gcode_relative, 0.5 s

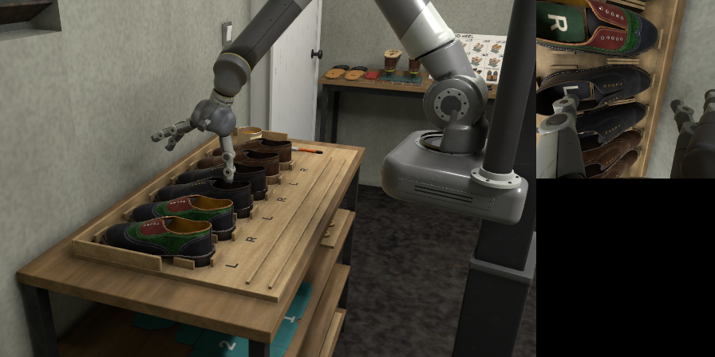R 664 130 155, 36 7 -93, 91 18 37, 152, tips 0 -93 176, 30 124 157, 0 90 178, -30 125 157. Base. Camera -135 1151 641, 46 -80 -39, -86 -50 2

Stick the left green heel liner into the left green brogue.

G91 G1 X3.2 Y-0.3 Z-2.7
